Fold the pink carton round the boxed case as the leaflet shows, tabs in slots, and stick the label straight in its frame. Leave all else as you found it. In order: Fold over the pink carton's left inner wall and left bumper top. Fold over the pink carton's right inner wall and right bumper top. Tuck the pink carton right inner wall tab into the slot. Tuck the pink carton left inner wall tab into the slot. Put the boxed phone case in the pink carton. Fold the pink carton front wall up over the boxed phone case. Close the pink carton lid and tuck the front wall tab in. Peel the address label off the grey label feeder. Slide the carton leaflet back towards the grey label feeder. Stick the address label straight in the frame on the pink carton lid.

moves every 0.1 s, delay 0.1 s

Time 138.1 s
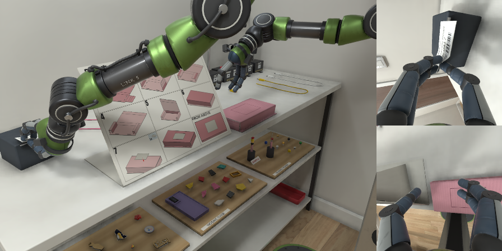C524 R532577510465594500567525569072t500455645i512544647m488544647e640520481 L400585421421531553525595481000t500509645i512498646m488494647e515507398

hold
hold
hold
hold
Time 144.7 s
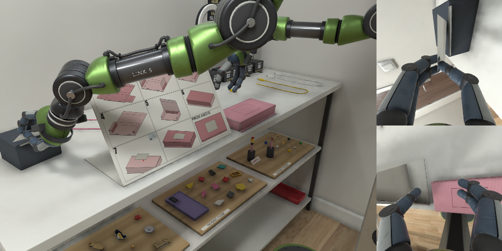C524 R531577509465594500567525570072t500455645i512544647m488544647e639520482 L404577412422539549523590464000t500506644i512493648m488495646e526512397

R497499496500500501500 L521489459499508479500
R497500496 L524490457497508479500
R497500496 L531493458495507480500
R497499495 L539495458493505482500
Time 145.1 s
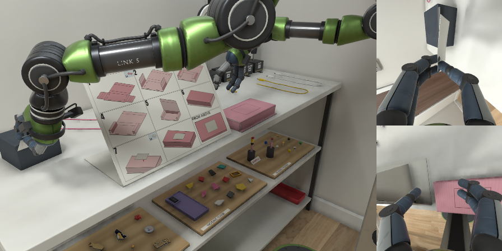C524 R530577507464593500567526570072t500455645i512544647m488544647e639520482 L411575401436555554538584460000t500506644i512493648m488495646e523511394

R497499495 L548499459490502485500
R498499496 L554501460489501486500t500489495i500514493m500514493
R498499496 L556502460488500487500
R498499497 L557503461488500487500
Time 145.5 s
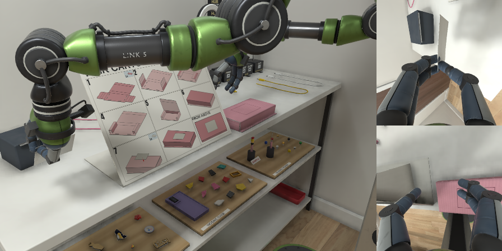C524 R528577506464593500567526570072t500455645i512544647m488544647e639520483 L428575386450572548552570450000t500506644i512493648m488495646e530514391

R498499497 L552503464489500489500
L544503470491500490500
R499500498 L531502479493500493500
R500500499
